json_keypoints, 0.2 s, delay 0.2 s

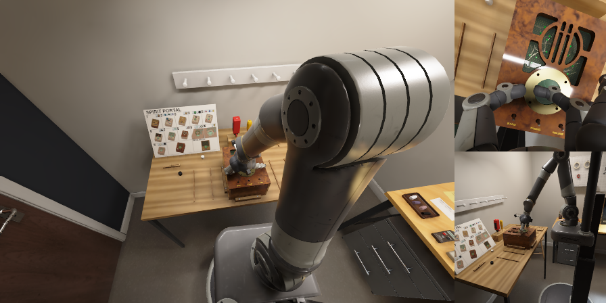R 453 49 141, 30 3 -95, 28 -96 6, 12, tips 0 -20 159, 30 126 155, 0 16 160, -30 125 157. Base. Head -5 50. Camera 16 150 823, 63 -6 -77, -9 -100 0
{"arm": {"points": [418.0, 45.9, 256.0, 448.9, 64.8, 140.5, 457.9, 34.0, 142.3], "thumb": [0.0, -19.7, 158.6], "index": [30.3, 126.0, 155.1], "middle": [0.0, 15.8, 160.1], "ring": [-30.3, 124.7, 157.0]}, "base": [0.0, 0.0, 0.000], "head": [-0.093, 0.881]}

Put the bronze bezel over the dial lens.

{"arm": {"points": [418.1, 46.1, 254.9, 447.7, 69.6, 139.1, 459.4, 29.2, 141.6], "thumb": [0.0, -25.7, 158.4], "index": [30.3, 126.0, 155.6], "middle": [0.0, 21.9, 160.3]}, "base": [-0.1, 0.0, 0.000], "head": [-0.094, 0.881]}
